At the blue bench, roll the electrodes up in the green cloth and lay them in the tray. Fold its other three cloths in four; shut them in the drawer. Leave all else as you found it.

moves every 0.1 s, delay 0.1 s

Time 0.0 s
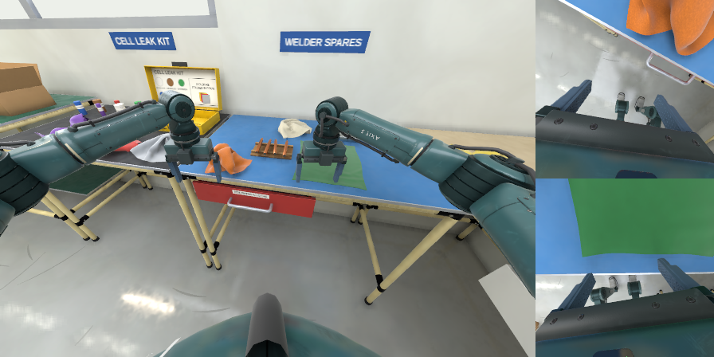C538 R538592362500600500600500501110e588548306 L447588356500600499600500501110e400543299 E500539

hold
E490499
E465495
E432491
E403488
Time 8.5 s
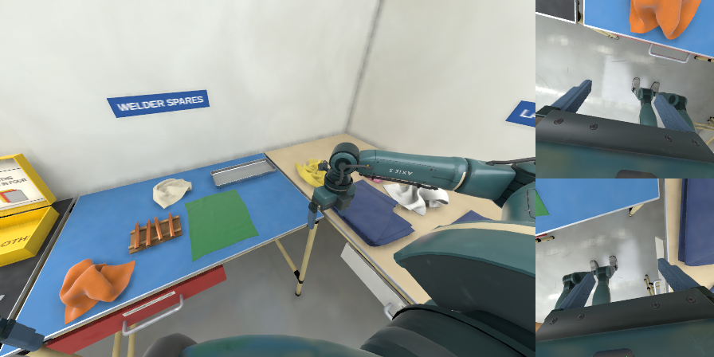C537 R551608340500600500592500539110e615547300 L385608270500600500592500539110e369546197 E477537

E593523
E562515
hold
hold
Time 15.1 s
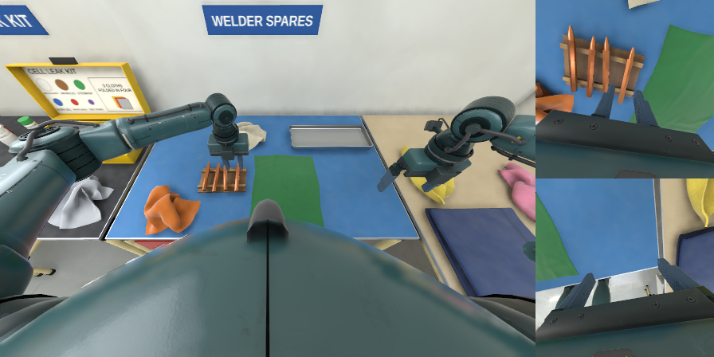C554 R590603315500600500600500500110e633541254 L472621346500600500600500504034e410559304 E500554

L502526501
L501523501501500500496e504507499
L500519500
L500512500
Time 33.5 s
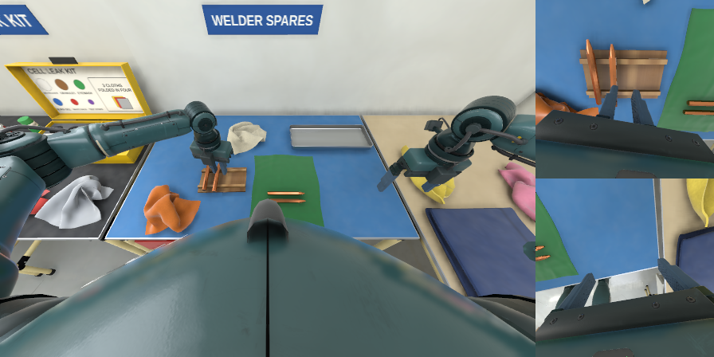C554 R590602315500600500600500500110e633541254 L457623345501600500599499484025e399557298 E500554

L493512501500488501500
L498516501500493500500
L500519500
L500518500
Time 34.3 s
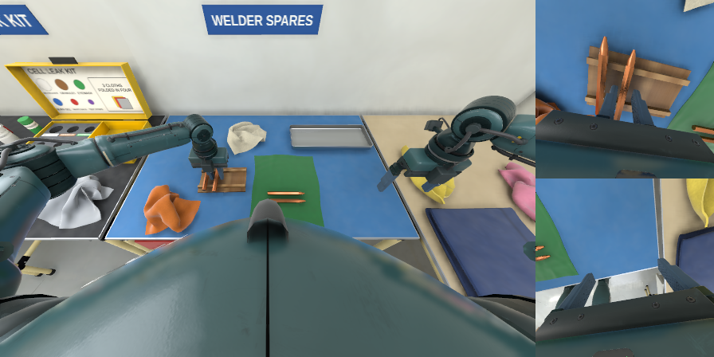C554 R590602315500600500600500500110e633541254 L453633346500600500600500503025e399561297 E500554

L500500500500500500475
hold
hold
hold
hold
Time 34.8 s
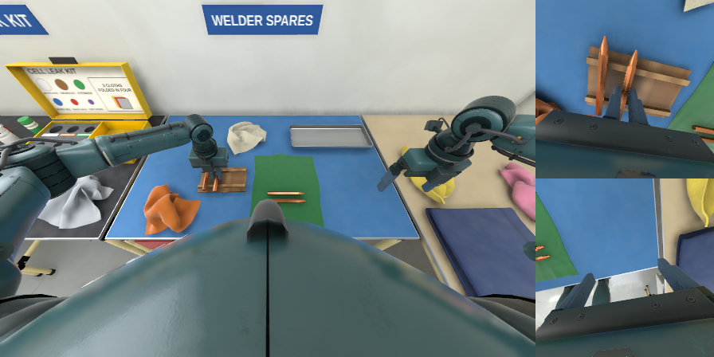C554 R590602315500600500600500500110e633541254 L453633346500600500600500503013e399561296 E500554

hold
L501489500
L502479500
L505478500500505500500
L509484499500511500500e502490505
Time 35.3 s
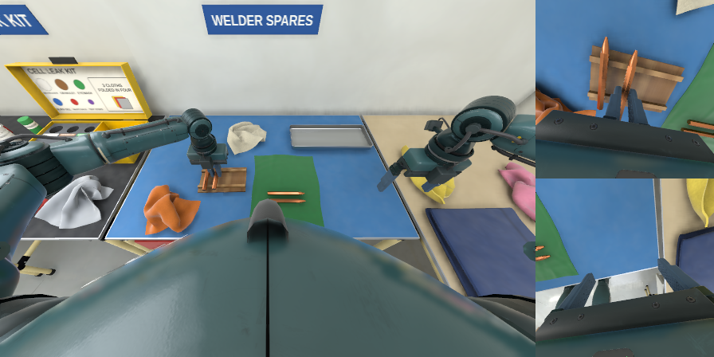C554 R590602315500600500600500500110e633541254 L454628346500600500600500502013e399560297 E500554

L516490497500515500500
L522494495500516500500
L528497493500517500500
L532497493500518500500
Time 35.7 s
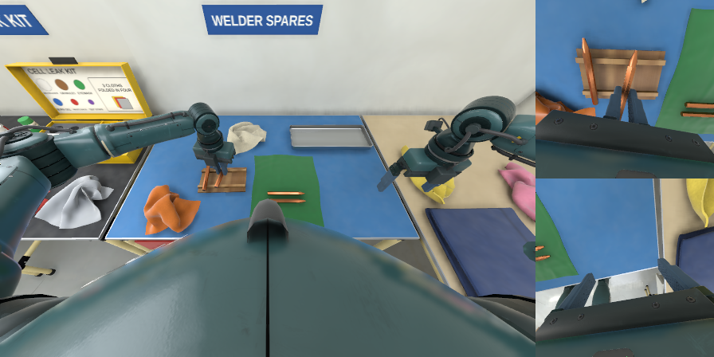C554 R590602315500600500600500500110e633541254 L463624344500600500597500477013e403557300 E500554

L535497492500518500500
L537497491500517500500
L537497491500517500500
L536498491500517500500e525499511
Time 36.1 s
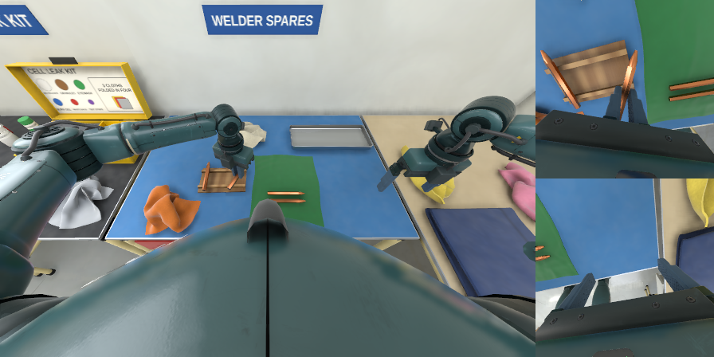C554 R590602315500600500600500500110e633541254 L477623341500600500589500455013e410558304 E500554

L533499491500517500500e524498510
L530499492500517500500e522499508
L526499492500518500500e520500506
L523500492501518500500e516500504
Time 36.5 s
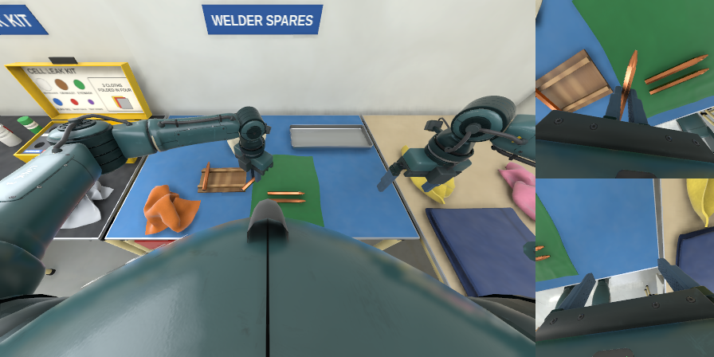C554 R590602315500600500600500500110e633541254 L492622337500600500572500431013e423558309 E500554

L523501491501517499500e517500504
L524501491500517500500
L523501491500517500500
L523501491500517500500
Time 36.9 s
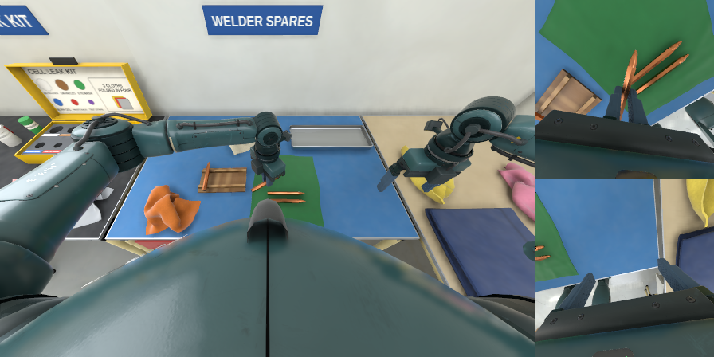C554 R590603315500600500600500500110e633541254 L500623334500600500555500416013e429558310 E500554

L521502491500517500500
L520503491500517500500
L518504492500518500500
L515504493500518500500
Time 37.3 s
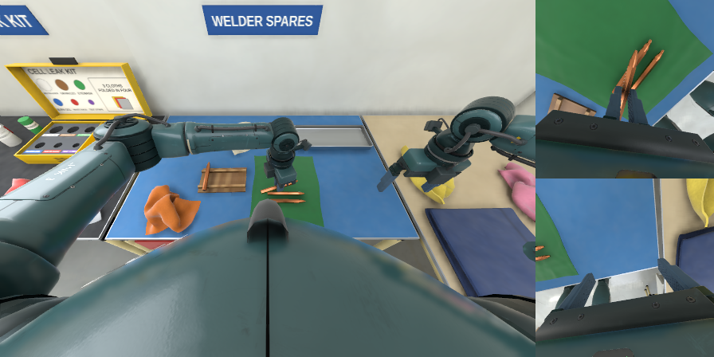C554 R590603315500600500600500500110e633541254 L510625329500600500528500404013e438559311 E500554

L512505495500517500500
L509507496500516500500
L506509497500514500500
L503511499500510500500
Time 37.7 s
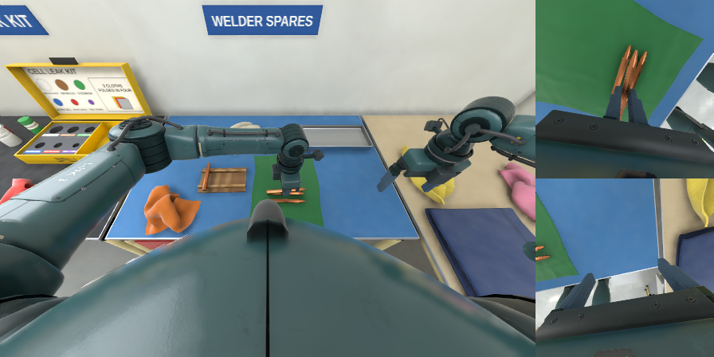C554 R590603315500600500600500500110e633541254 L514628328500600500505500400013e442560311 E500554

L501514500500505500500
L500516500
L500510500
L500503500
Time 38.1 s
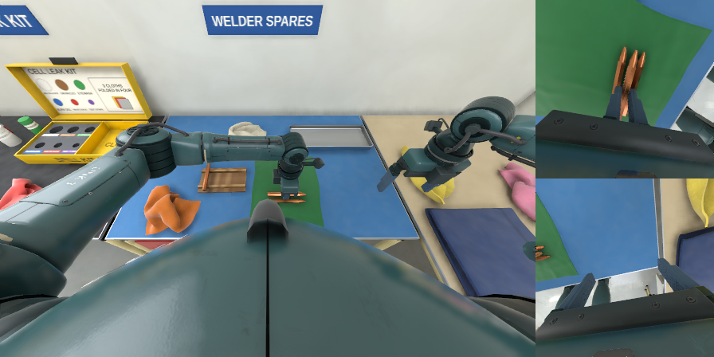C554 R590603315500600500600500500110e633541254 L515633327500600500500500400013e443563310 E500554

hold
hold
L499500500500500500510
L500500500500500500509
L500500500
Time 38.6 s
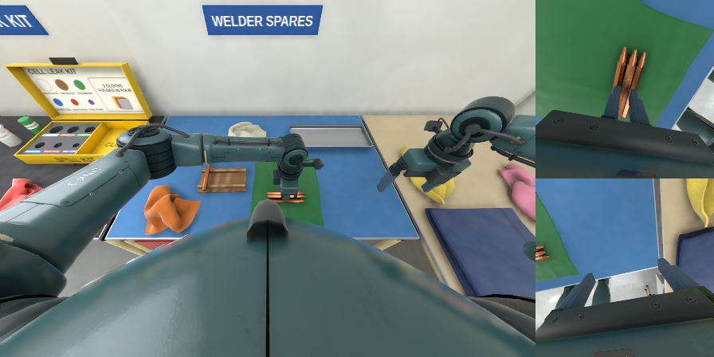C554 R590603315500600500600500500110e633541254 L514633328500600500500500400021e443563310 E500554

hold
hold
hold
L500489500e498491503
L500479500
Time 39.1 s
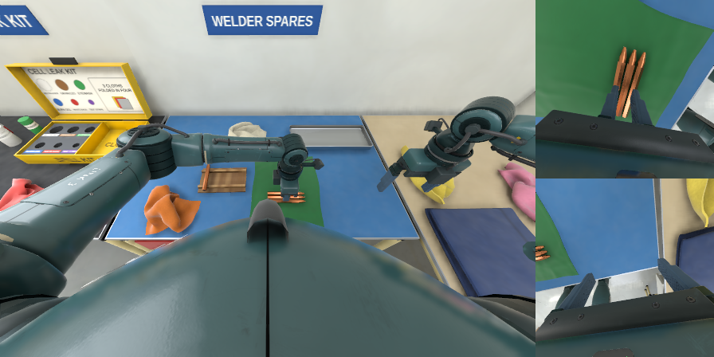C554 R590603315500600500600500500110e633541254 L515633328500600500500500400022e443563310 E500554

L499478500500496500500
L497484501500490500500
L494489503500486500500
L490493504500484500500
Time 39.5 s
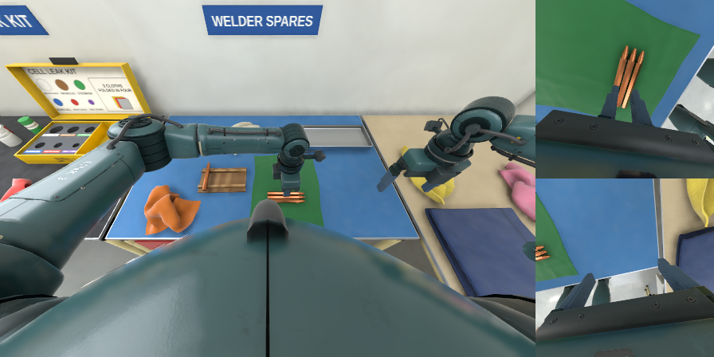C554 R590603315500600500600500500110e633541254 L514625328500600500507500400022e442558312 E500554

L486495506500483500500
L482496507500483500503
L479497509500483500500
L477497509500483500500
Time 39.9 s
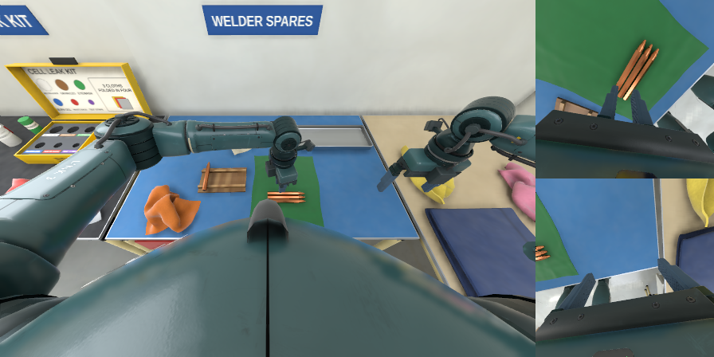C554 R590603315500600500600500500110e633541254 L508623330500600500531500405025e436558311 E500554

L475498509499484500500
L473498510499483500500
L473499510500483500500e479496497
L473499510500483500500
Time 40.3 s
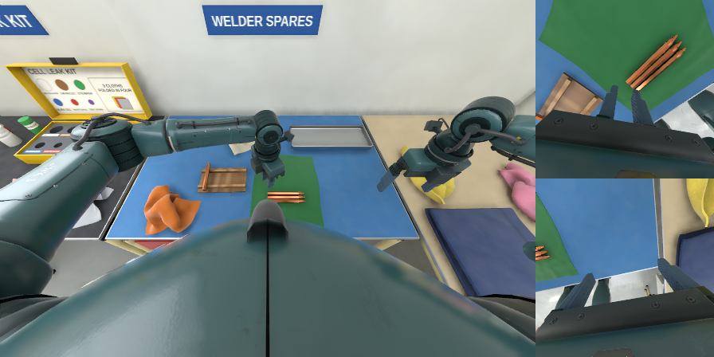C554 R590603315500600500600500500110e633541254 L498622334500600500554500416025e427558310 E500554

L474499510500483500500
L474500508500484500500
L472500508500484500500
L469500508500483500500
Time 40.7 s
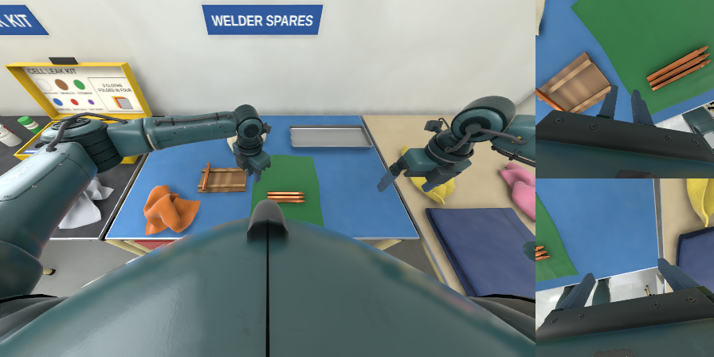C554 R590602315500600500600500500110e633541254 L486621338500600500573500432025e418557308 E500554

L465501509500483500500
L463502509500483500500
L461502509500483500500
L459502508500483500500e475495487
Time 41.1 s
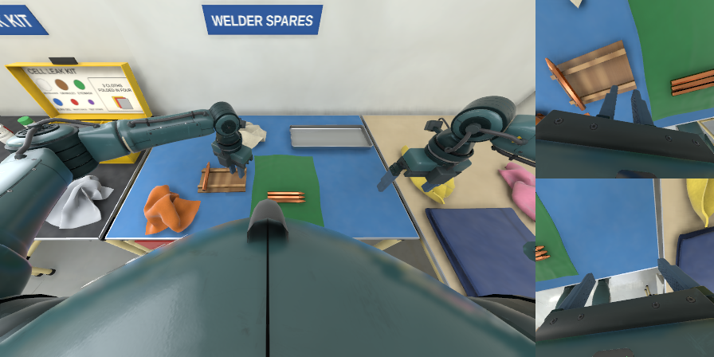C554 R590602315500600500600500500110e633541254 L472621342500600500588500453025e408557303 E500554

L460502508500483500500
L462502509500483500500
L466504507500483500500
L470504506500483500500
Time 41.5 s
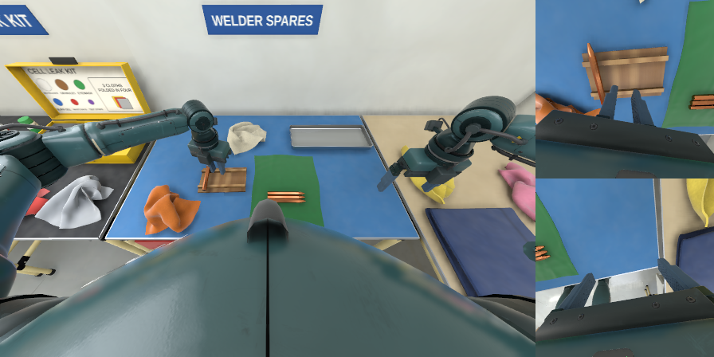C554 R590602315500600500600500500110e633541254 L455622345500600500597500476025e398556298 E500554

L477505504500483500500
L484506504500484500500
L492512502500489500500
L497517501500494500500
